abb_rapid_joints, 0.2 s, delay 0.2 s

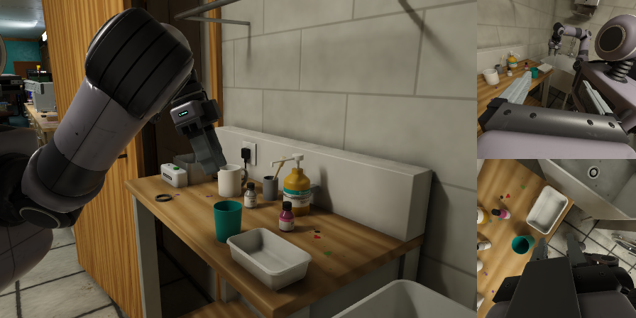R joints 35 136 -11 127 -62 99 -72, 217 -461 230, -3 -37 -93, -100 3 2, 40. L joints 70 24 -17 92 -52 88 -28, 381 98 364, -32 -94 -12, -95 32 0, 94. Torso joints 301. Camera -379 -622 395, 95 18 -24, 19 -98 -1
T_ROB_R: MoveAbsJ [34.8,135.8,-10.6,127.0,-62.3,98.9,-72.1], vmax, fine, tool0;
T_ROB_R: g_MoveTo 40.1;
T_ROB_L: MoveAbsJ [69.9,24.1,-16.9,92.4,-51.7,88.4,-28.3], vmax, fine, tool0;
T_ROB_L: g_MoveTo 94.0;
Set_torso [301.5];

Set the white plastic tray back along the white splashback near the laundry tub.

T_ROB_R: MoveAbsJ [35.6,134.2,-18.5,130.1,-69.6,97.4,-55.4], vmax, fine, tool0;
T_ROB_L: MoveAbsJ [69.7,24.1,-16.9,92.6,-51.7,88.4,-28.4], vmax, fine, tool0;
Set_torso [302.5];
